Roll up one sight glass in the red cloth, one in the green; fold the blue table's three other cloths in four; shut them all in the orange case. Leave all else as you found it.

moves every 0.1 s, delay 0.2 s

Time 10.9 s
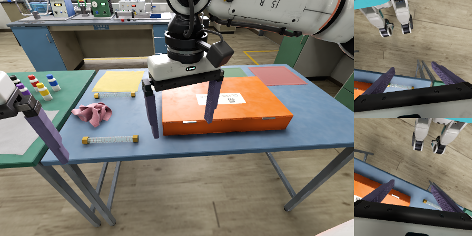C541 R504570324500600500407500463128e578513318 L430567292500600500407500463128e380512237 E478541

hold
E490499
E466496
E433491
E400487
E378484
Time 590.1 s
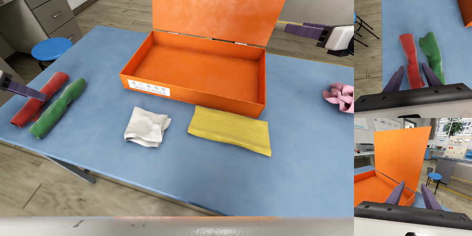C555 R595565386468530590595509530057e633527254 L379604349511592538596499473062e365530249 E500555

hold
Re501511498 Le499500500
Re501513498 Le499500500
Re500512498
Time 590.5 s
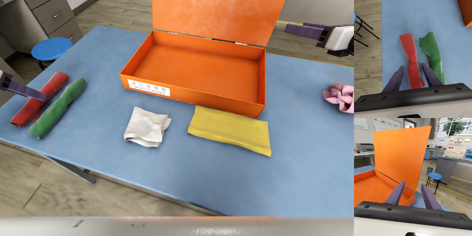C555 R595565386468530590595510530057e634530253 L379604349511592538596499473062e365530249 E500555

Re500511499 Le499502500
Re499512500
Re499511500
Re499512500
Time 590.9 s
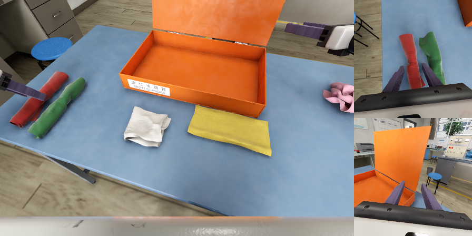C555 R595564386468530590595509530057e634535253 L379604349512592538596499473062e365530249 E500555

Re499512500
R499500498499500500500e500509497 L500500501
R497502485494501496500e503500490 L500502501
R496505472490503492500 L501504502
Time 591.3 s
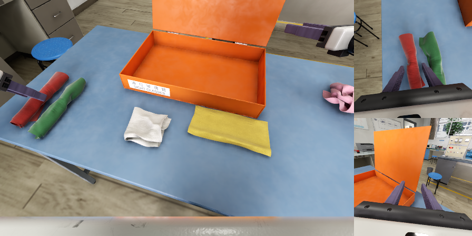C555 R595565386468530590595509530057e634540252 L379604349512592538596499473062e365530249 E500555

R495505468488505491500 L501505502
R492506469486506492500 L501505502
R487507470485506494500 L500505502
R483508472485506496500 L500504502
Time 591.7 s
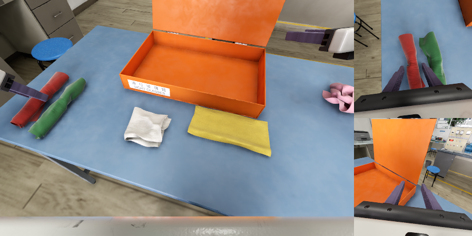C555 R592567374477546586597503524057e636538247 L379606350512592538596499473062e365530250 E500555

R479509474485506497500 L500504501
R476509474484507498503 L501504501
R475508474484507499500 L501503502
R476508474484507499500 L500503502
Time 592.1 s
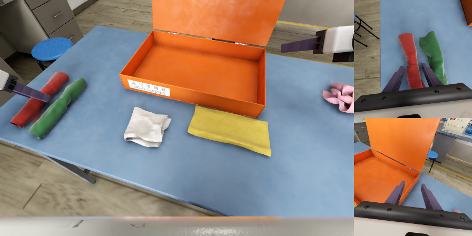C555 R586570364487563577599502515057e635538249 L379608350511592538596499473062e366530251 E500555

R476509474484507498500 L500503501
R476509474484507498500e485498532 L500503501
R475510474483507499500e484496531 L501503501e502500502
R475511474484507500500 L501502501e501496503
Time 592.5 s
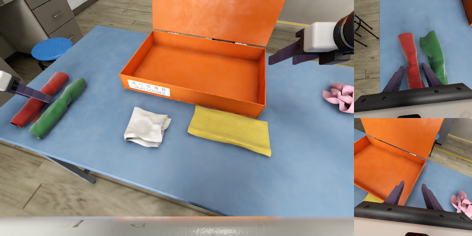C555 R575573352496579561600502504060e630539261 L379609351511592538596499473062e366530252 E500555

R475513475484507500500 L500502502e500499501
R475515476484507501500 L499503501e501501502
R474518478484508502500 L500503500
R474519478485508502500 L501501501
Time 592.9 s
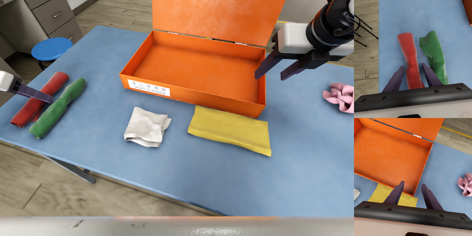C555 R563578340503593538600501491060e621538277 L379610351511592538596499473062e366530253 E500555

R474519478485508503500 L500502501
R474518478485508503500e485501515 L500502501
R477516480487507502500e486499513 L500502501
R481512484490505502500e488502510
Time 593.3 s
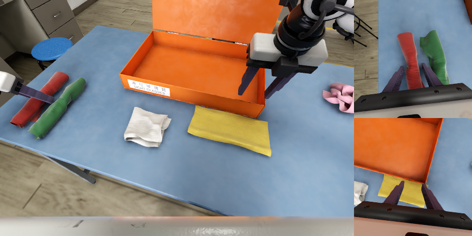C555 R553585331503598518598501480060e614540284 L379611352511592538596499473062e366530253 E500555

R486509489492504502500e493502506 L500501500
R491506493495502501500e494499505 L501501500
R496503497498501501500e499498501
hold
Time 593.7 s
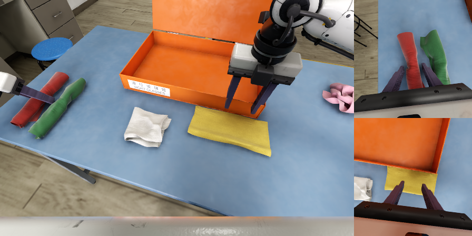C555 R544592324501600501596500471060e608539289 L379612352511592538596499473062e367531254 E500555

R500500500500500500500
R500500500
L500500500500500500492
hold
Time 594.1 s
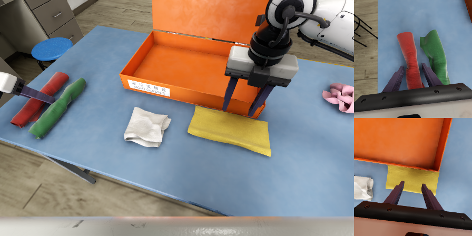C555 R543592323500600500596500471060e608539289 L380612352511592538596499473062e366531254 E500555

hold
L500500500500500500492
hold
L500500500500500500492
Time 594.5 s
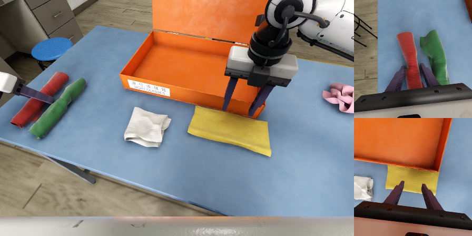C555 R543592323500600500596500471060e608539289 L380612352511592538596499473046e367530254 E500555

hold
L500500500500500500492
hold
L500500500500500500492
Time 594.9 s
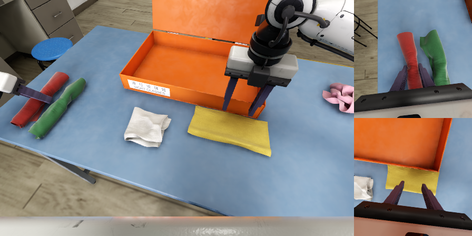C555 R543592323500600500596500471060e608539289 L380612352511592538596499473030e367530254 E500555

hold
L500500500500500500492
hold
L500500500500500500492
hold
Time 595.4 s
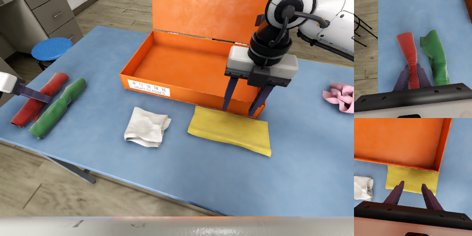C555 R543592323500600500596500471060e608539289 L380612352511592538596499473026e367530254 E500555

hold
L500499500
L500498500
L500495500
L500492501
L500489501501500499500
L500488501
L501486500
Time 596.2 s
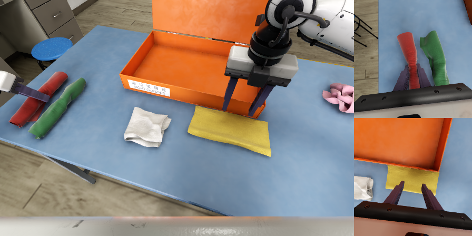C555 R543592323500600500596500471060e608539289 L380610352511592538596499473026e366530253 E500555

L502484500
L503481501
L505479502
L506478502
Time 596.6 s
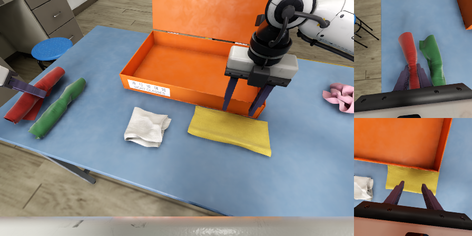C555 R543592323500600500596500471060e608539289 L380604352512591539596499473026e366529252 E500555

L507477502
L509477502
L512478503
L516480505
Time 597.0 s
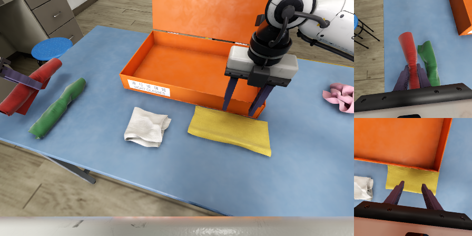C555 R543592323500600500596500471060e608539289 L382595353512591539596499473026e366528252 E500555

L520482506
L523485507
L525486508e506490512
L524487507
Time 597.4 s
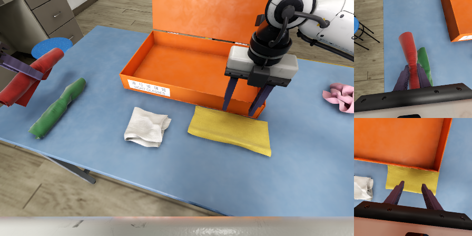C555 R543592323500600500596500471060e608539289 L389586355512591539596499473026e367525255 E500555

L520489506
L514493504
L509495503
hold
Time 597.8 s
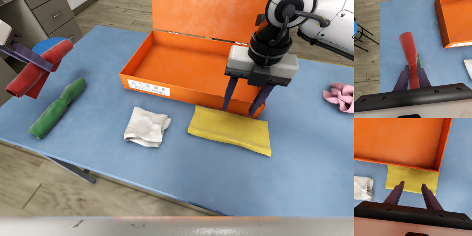C555 R543592323500600500596500471060e608539289 L399581358512591539596499473026e370522260 E500555

hold
hold
hold
hold
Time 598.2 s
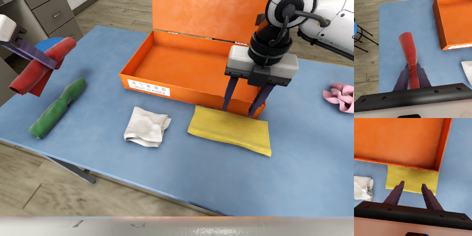C555 R543592323500600500596500471060e608539289 L401580359512591539596499473026e370521261 E500555

hold
hold
hold
hold
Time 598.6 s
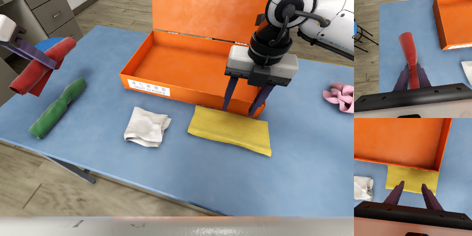C555 R543592323500600500596500471060e608539289 L401580359512591539596499473026e370521261 E500555

hold
L504499501
L510499503
L518499507
L525498510
L531498512501501500500
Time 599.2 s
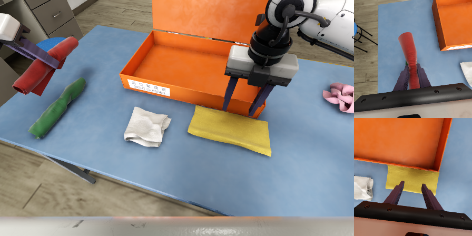C555 R543592323500600500596500471060e608539289 L404580360512591539596499473026e371521262 E500555

L536498513
L538498514500501501500
L537498514e519490523
L537498514
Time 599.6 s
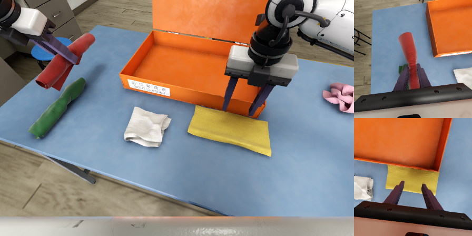C555 R543592323500600500596500471060e608539289 L418579365512591539596499472026e376519270 E500555

L537498514501501500500
L537498515
L537499516
L537500516
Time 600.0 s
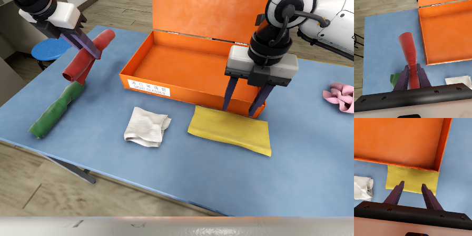C555 R543592323500600500596500471060e608539289 L434579371512591539596500471026e385516280 E500555

L536500517
L536500518
L536501517
L536500517
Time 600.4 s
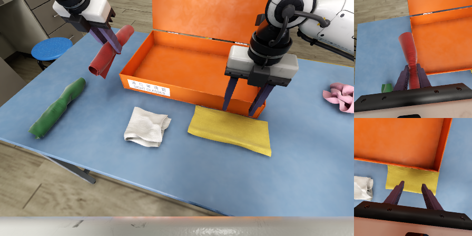C555 R543592323500600500596500471060e608539289 L450579379512591539596500471026e397515290 E500555

L535500518
L532503518
L529506517
L525509515
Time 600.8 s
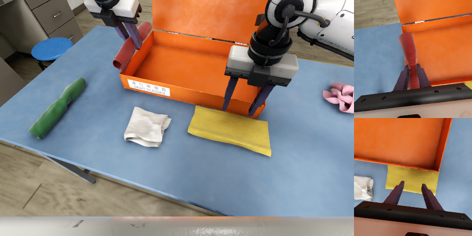C555 R543592323500600500596500471060e608539289 L466579386512591539596500471026e412516299 E500555

L521512514
L517515513
L514516512
L510517509
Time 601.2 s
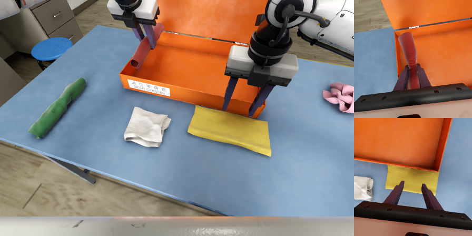C555 R543592323500600500596500471060e608539289 L476584393512591539596500471026e426520303 E500555

L507517507
L504517505
L501517503
L499516501
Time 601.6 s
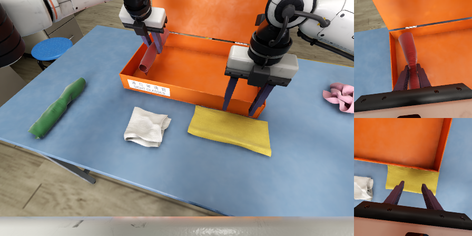C555 R543592323500600500596500471060e608539289 L481593397512591539596500471026e435526305 E500555

L497515501
L495513501
L494512502
L493511502
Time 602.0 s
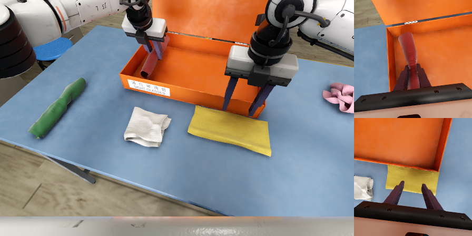C555 R543592323500600500596500471060e608539289 L480600397512591539596500471026e435530306 E500555

L492510502
L492508503
L492508503
L493508502
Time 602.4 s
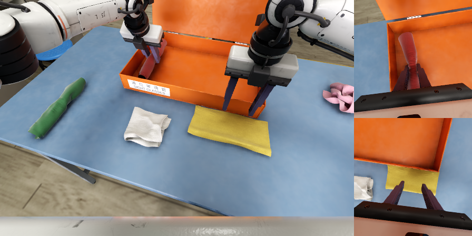C555 R543592323500600500596500471060e608539289 L477604398512591539596500471026e434532306 E500555

L493507502
L493505502
L494504502
L495504501
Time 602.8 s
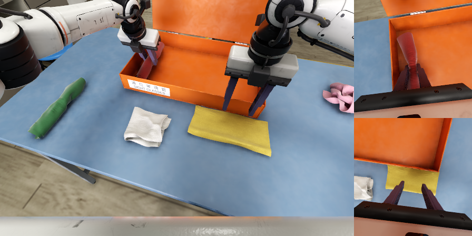C555 R543592323500600500596500471060e608539289 L474607399512591539596500471026e434535305 E500555

L496504501
L496503501
L498502501
hold
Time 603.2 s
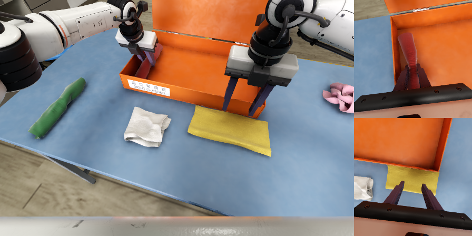C555 R543592323500600500596500471060e608539289 L471609400512591539596500471026e433536305 E500555

L500501500
hold
hold
hold
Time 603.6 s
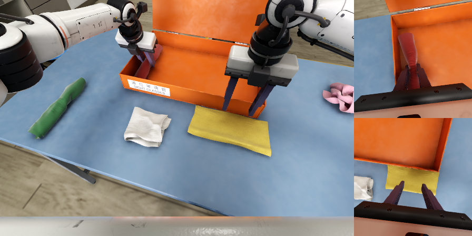C555 R543592323500600500596500471060e608539289 L471610400512591539596500471026e434536305 E500555

hold
hold
L500500500500500500517
hold
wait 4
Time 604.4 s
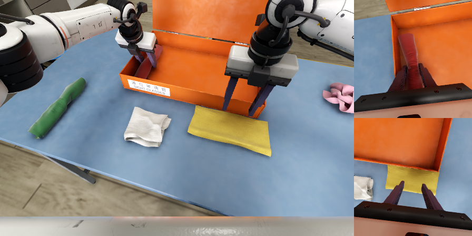C555 R543592323500600500596500471060e608539289 L471610400512591539596500471043e434537305 E500555

hold
L500498500
L500497499
L500494498
L499491497
L498487496
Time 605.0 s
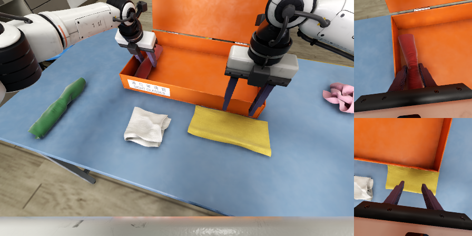C555 R543592323500600500596500471060e608539289 L471609400512591539596500471043e433536305 E500555

L498485494499500500503
L497480492e488483498
L497477490
L495474490
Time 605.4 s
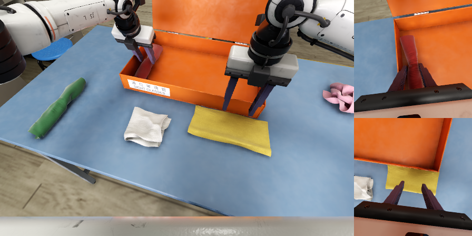C555 R543592323500600500596500471060e608539289 L470603398512591539596500471043e429532305 E500555

L494474488500500500503
L490476486
L484480483499500500503
L476486480
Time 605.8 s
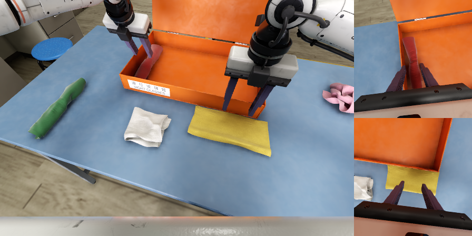C555 R543592323500600500596500471060e608539289 L468592393512591539596500471049e422524303 E500555

L469491477
L463494475
L460497474500501500505
L459498473
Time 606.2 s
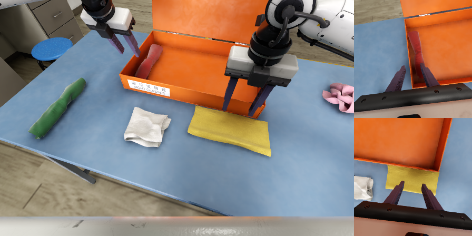C555 R543592323500600500596500471060e608539289 L456587384512591539596500471052e407519297 E500555

L459498473499500500500e464497471
L460498473e468497471
L461499473499500500503
L463502474
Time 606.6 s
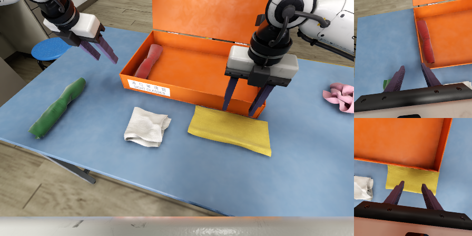C555 R543592323500600500596500471060e608539289 L436585371512591539596500471057e386517282 E500555

L465505475
L467508475
L469510475499500500503
L470511475
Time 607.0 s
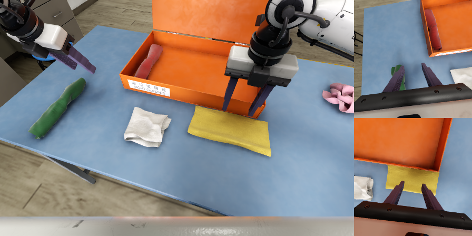C555 R543592323500600500596500471060e608539289 L423587361512591539596500471060e377520272 E500555

L471512475
L471512476
L472512477
L476513480
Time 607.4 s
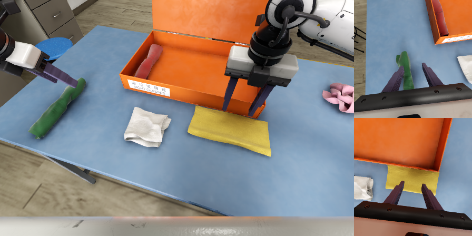C555 R543592323500600500596500471060e608539289 L410591350512591539596500471063e369524258 E500555

L481514484
L488513489
L493512493
L496509497
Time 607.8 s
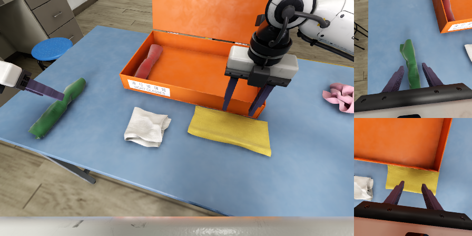C555 R543592323500600500596500471060e608539289 L400597342512591539596500471063e365528247 E500555

L498506499
hold
hold
hold
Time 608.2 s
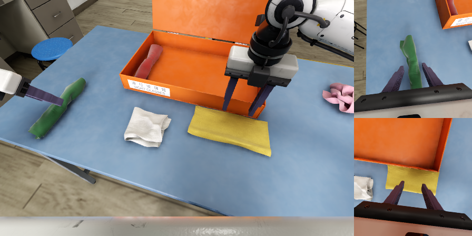C555 R543592323500600500596500471060e608539289 L398600340512592538596500471063e364530245 E500555

L501501501
L501503501
L501507502
L501510503
L502512505
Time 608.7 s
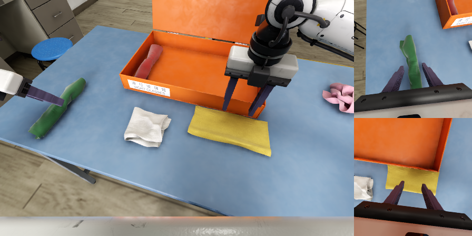C555 R543592323500600500596500471060e608539289 L399601341512592538596500471063e364530245 E500555

L502513505501499500500
L502512504
L501511503
L501509503
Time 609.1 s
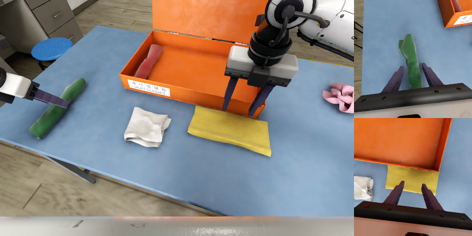C555 R543592323500600500596500471060e608539289 L399607343512591539596500471063e365530248 E500555

L500508503
L500506502
L501504502e502497504
L501503502
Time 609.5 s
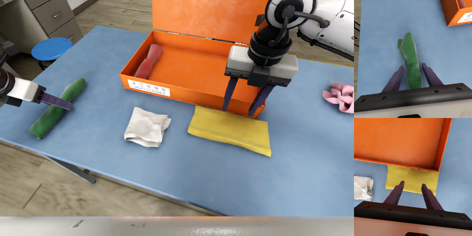C555 R543592323500600500596500471060e608539289 L400611344512591539596500472063e365531250 E500555

hold
hold
hold
L500500500500500500492
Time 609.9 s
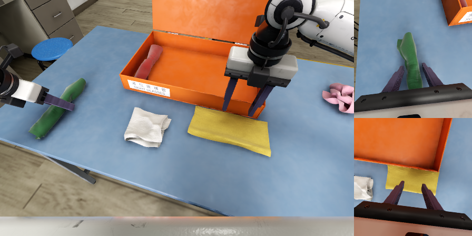C555 R543592323500600500596500471060e608539289 L400612345512591539596500471063e365530251 E500555

hold
hold
L500500500500500500492
hold
L500500500500500500492
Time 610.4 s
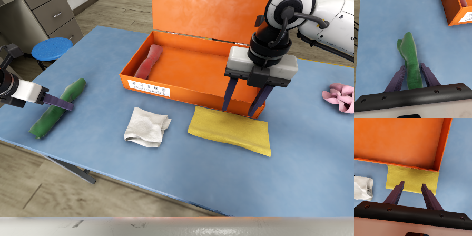C555 R543592323500600500596500471060e608539289 L400612345512591539596500471048e366530251 E500555

hold
L500500500500500500492
hold
L500500500500500500492
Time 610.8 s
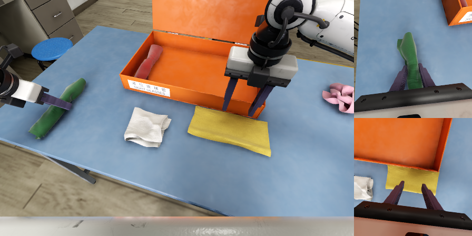C555 R543592323500600500596500471060e608539289 L400612345512591539596500471039e366530251 E500555

hold
L500500500500500500492
hold
L500500500500500500492
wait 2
L500499500
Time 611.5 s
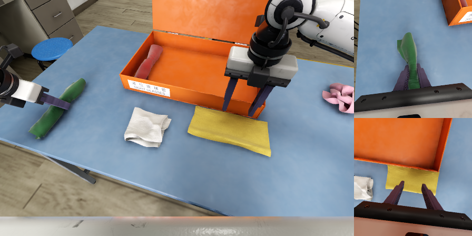C555 R543592323500600500596500471060e608539289 L400612345512591539596500471026e366530251 E500555

L500498500
L500495500
L500492500
L500489500500501500500
L500488500
L501486501
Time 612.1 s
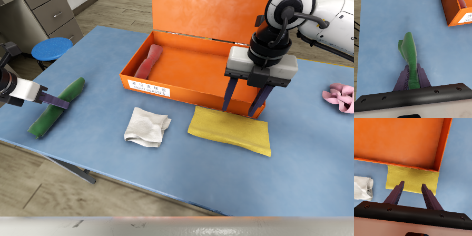C555 R543592323500600500596500471060e608539289 L400610344512591539596500471026e365530250 E500555

L502485501
L504482501
L505479501
L506477502
